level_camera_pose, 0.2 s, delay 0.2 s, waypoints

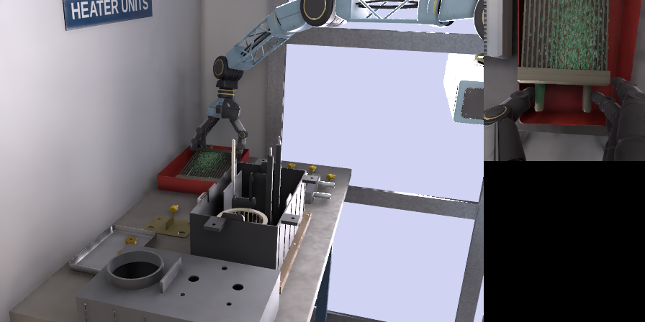R -63 586 1686, -8 97 -24, -97 -1 25, 99, tips 0 -64 176, 30 94 176, 0 59 178, -30 95 177. Base. Camera 651, 1 35 94, 100 -2 0
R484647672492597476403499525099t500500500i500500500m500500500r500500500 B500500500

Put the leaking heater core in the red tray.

R485651672493597476403499525085t500521499m500466496 B501500500
